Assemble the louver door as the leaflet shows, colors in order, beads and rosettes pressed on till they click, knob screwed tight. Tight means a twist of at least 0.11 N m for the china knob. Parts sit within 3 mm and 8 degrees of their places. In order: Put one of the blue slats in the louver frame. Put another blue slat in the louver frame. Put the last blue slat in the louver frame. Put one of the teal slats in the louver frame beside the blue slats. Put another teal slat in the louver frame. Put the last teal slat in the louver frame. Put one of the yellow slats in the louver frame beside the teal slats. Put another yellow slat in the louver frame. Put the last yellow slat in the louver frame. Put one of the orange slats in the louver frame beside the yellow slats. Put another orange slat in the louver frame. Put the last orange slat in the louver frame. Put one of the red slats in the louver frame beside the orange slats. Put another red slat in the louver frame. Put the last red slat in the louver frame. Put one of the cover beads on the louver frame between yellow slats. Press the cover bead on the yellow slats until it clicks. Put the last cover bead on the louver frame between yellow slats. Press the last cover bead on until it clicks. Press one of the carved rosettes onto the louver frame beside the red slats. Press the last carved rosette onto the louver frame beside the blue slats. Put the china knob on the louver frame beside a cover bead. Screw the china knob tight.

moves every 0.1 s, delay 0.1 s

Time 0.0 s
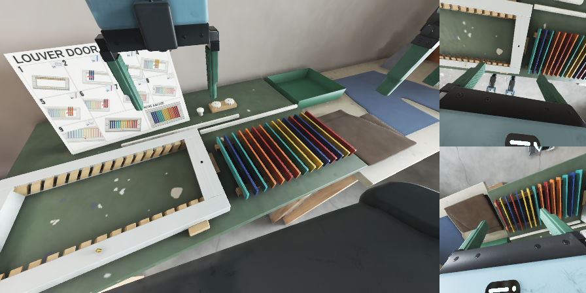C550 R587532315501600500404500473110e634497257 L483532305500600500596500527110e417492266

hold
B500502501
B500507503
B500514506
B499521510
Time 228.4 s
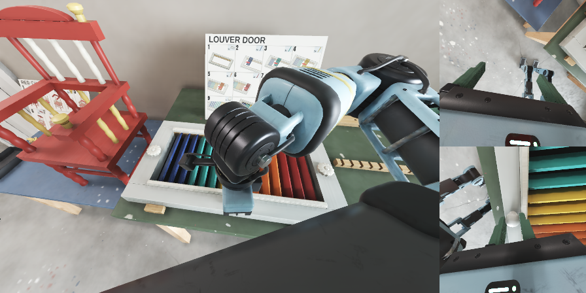C550 R508585280503600498510502599028e574532318 L401557259500600500596500527110e360527198

R499500501502518500500
R499500501502517500500
R499499501502518500500
R499499501502518499500
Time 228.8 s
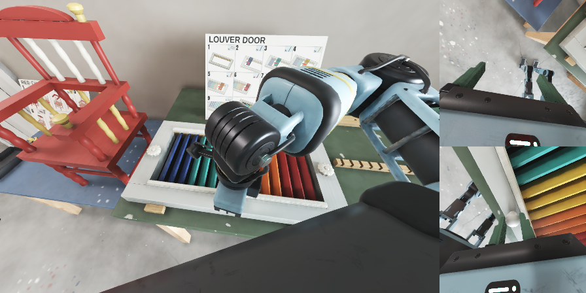C550 R508585280503600497537502593028e575532318 L401557259500600500596500527110e360527198

R499499501502518499500
R499499501502518500500
R499499501502517500500e497493499
R499499501502517499500
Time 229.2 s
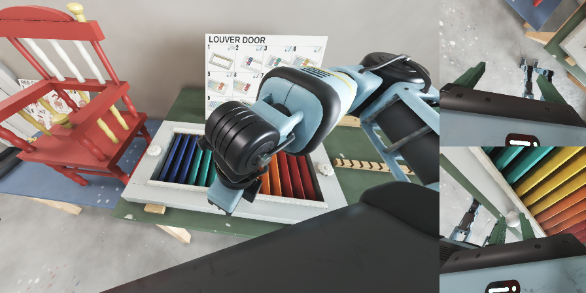C550 R508585280503600497559501581028e575532318 L401557259500600500596500527110e360527198

R499499501502519499500
R499499501503531499500
R499499501503545499500
R499499501503552499500e498492500
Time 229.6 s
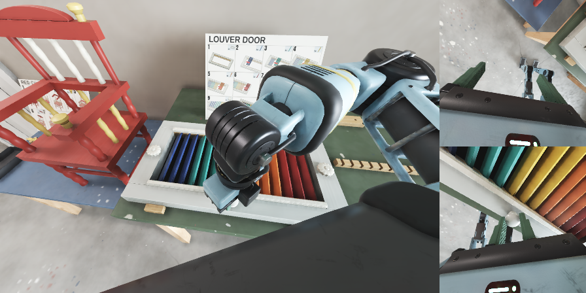C550 R508585280502600497588499548028e575530317 L401557259500600500596500527110e360526198

R499499501502553498500
R499499501502542498500
R500499501502527498500e497492500
R500499501501520498500
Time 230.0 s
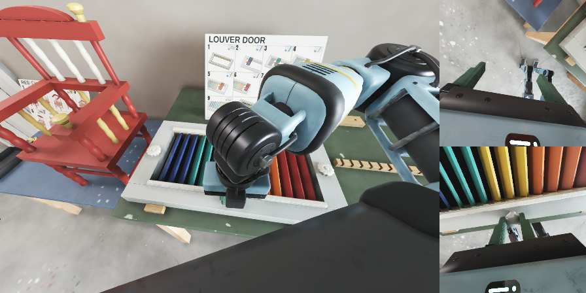C550 R508585280502600498598498482028e575528317 L401557259500600500596500527110e360526198

R500499501501518499500
R500499501501518499500
R500499501501518499500
R500499501501521499500
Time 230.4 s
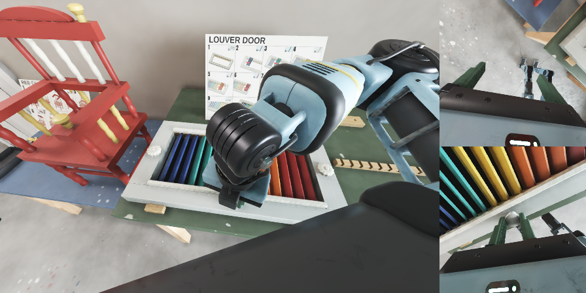C550 R508585280502600498589498455028e575527317 L401557259500600500596500527110e360527198

R500499501501524499500
R500499501500517499500
hold
R500499501500501499500
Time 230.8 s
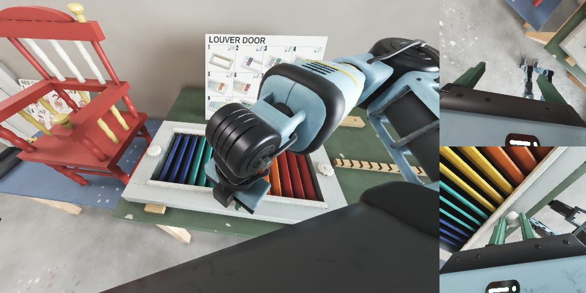C550 R508585280502600498574497433028e575527317 L401557259500600500596500527110e360527198

hold
R500499501500500499510
hold
hold
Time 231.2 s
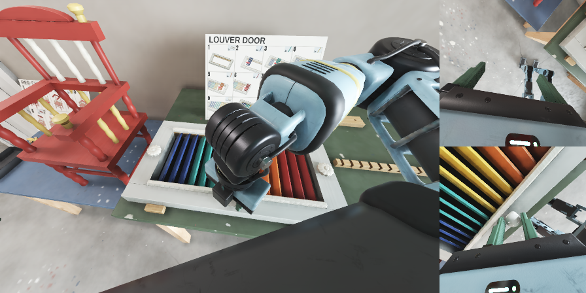C550 R508585281503600499573497432038e574526317 L401557259500600500596500527110e360527198

hold
R500500500500499500500
R500500500500490500500e500498500
R500500500500479500500
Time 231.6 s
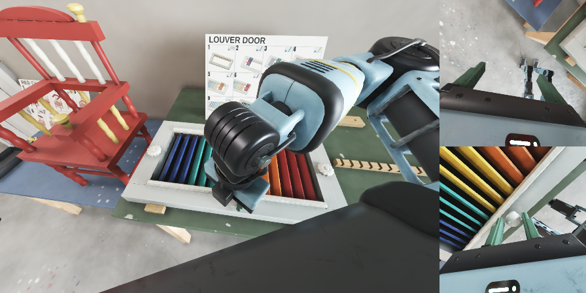C550 R508584280503600499577497437038e574526317 L401557259500600500596500527110e360527198

R500500499499465500500
R500500500499453500500
R500501500499447500500e501503501
R500500500499445500500
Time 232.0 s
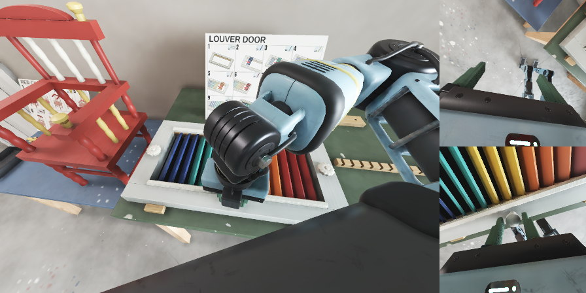C550 R508584280503600499600497497038e574527317 L401556259500600500596500527110e360526198

R500500500499445500500
R500500500499446500500
R500500500499446500500
R500500500499446500500e499503500
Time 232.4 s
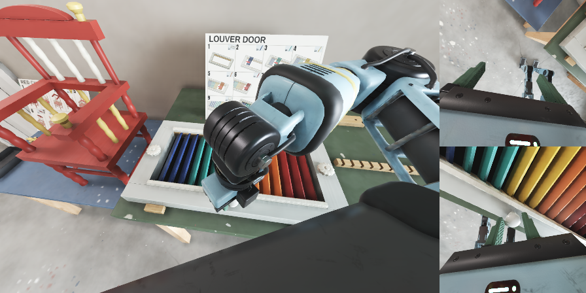C550 R508584280503600499570499571038e574530317 L401557259500600500596500527110e360526198

R500500500498445500500
R500500500498446500500
R500500500499446500500
R500500500499446501500e501503500
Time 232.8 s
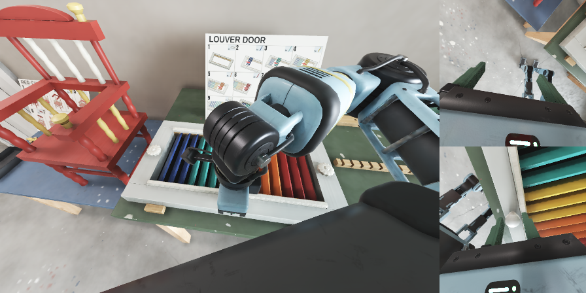C550 R508584280503600498505501600038e574532318 L401557259500600500596500527110e360526198

R500500500499446500500
R500500500499446500500
R500500500498445500500
R500500500498445500500e500504500
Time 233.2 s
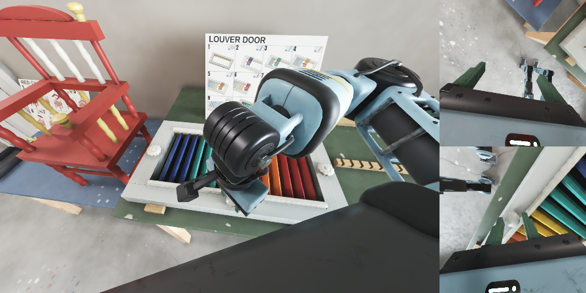C550 R508584280503600498423503563038e574535318 L401557259500600500596500527110e360526198

R500500500499446500500
R500500500499446500500
R500501499499446500500
R500500500499446500500e499503500
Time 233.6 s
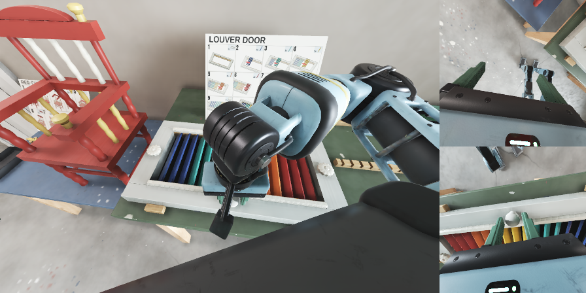C550 R508585280503600499401503486038e573537318 L401557259500600500596500527110e360527198

R500500500499446500500
R500500500498446500500
R500500500498446500500e500503500
R500500500499446500500
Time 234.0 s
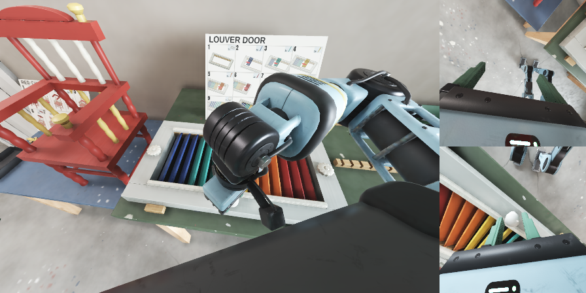C550 R508584280503600498444501417038e573539318 L401557259500600500596500527110e360527198

R500500500499446500500
R500500500499446500500
R500500500499455501500e499501499
R500500500499467500500
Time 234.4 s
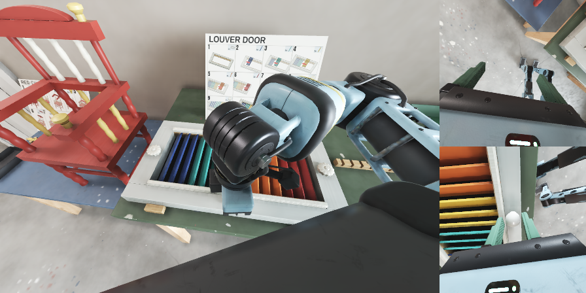C550 R508584280503600499517498401038e573540318 L401557259500600500596500527110e360526198

R500500500500481500500
R500500500500493500500
hold
R500500500500500500462
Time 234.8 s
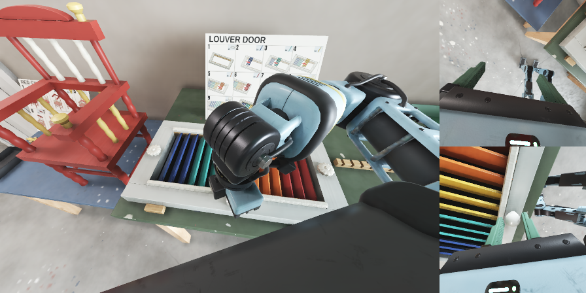C550 R508584280503600499534498406038e573540318 L401557259500600500596500527110e360526198

hold
hold
hold
R500500500500501500500
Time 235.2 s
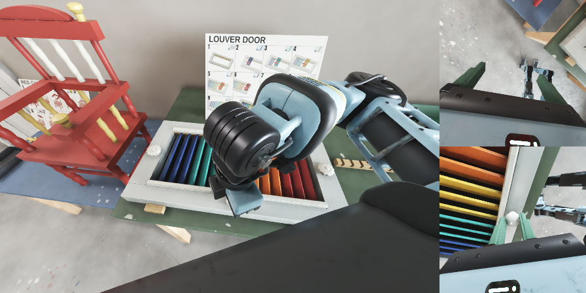C550 R508584280503600499534498406028e573540318 L401557259500600500596500527110e360526198

R500500500500510500500
R500500500500521500500
R500500500501535500500
R500500500501547500500e499495499
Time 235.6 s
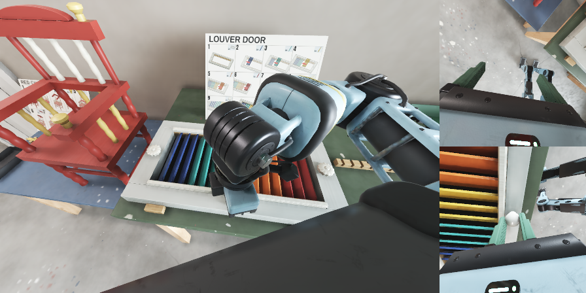C550 R508584280503600498503498400028e573540318 L401557259500600500596500527110e360526198

R500500500502553500500
R500500500502554499500
R500500500502554499500e498494500
R500500500502554499500
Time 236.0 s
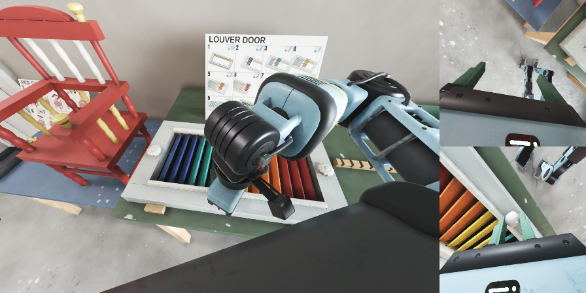C550 R508584280503600497437500423028e573540318 L401557259500600500596500527110e360526198

R500500500503554499500
R500500500503554499500e497493500
R500500500502554498500
R500500500501555498500
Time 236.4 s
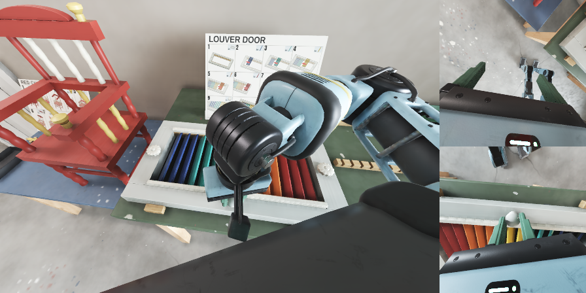C550 R508584280502600498400502505028e574537318 L401557259500600500596500527110e360526198

R499500500501554499500e498493500
R499500500501554499500
R499500500501554499500
R499500500501555499500e498494500
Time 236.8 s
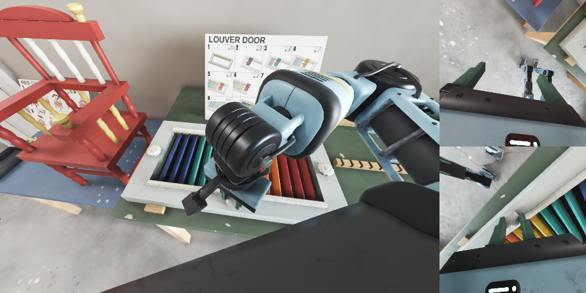C550 R508585280502600499435503576028e574535318 L401557259500600500596500527110e360527198

R499500500501555499500
R499500500501554499500
R499500500501554500500e499492499
R499500500502555500500
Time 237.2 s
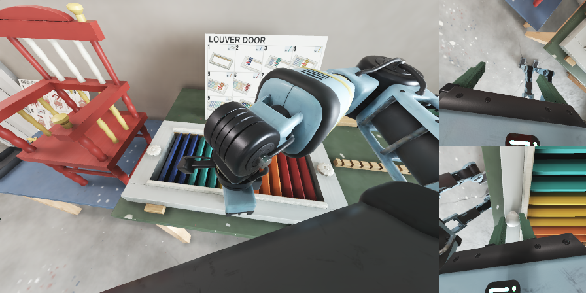C550 R508585280503600498513502599028e574532318 L401557259500600500596500527110e360527198

R499500501502554499500
R499500501502554499500
R499499501503555499500
R499499501503554499500e499490500
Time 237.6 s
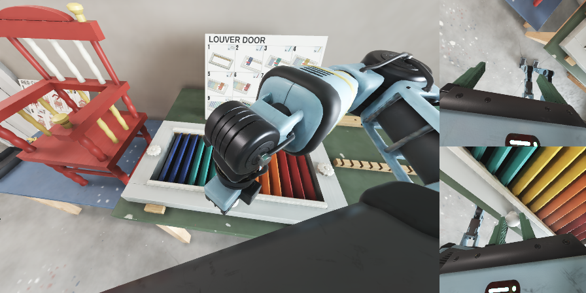C550 R508585280503600497575500566028e575531318 L401557259500600500596500527110e360527198

R499499501503554499500
R499499501503554498500
R499499501502555498500
R500499501502554499500e498491499
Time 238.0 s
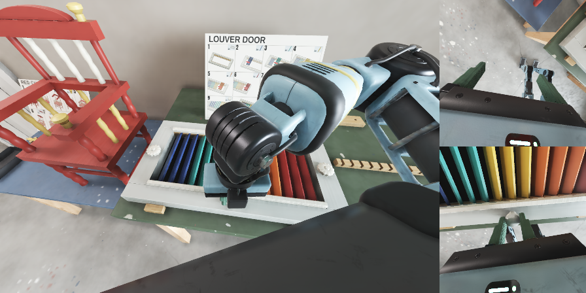C550 R508584280502600498598498479028e575528317 L401557259500600500596500527110e360526198

R500499501501545499500
R500499501501533499500
R500499501501519499500
R500499501501507499500
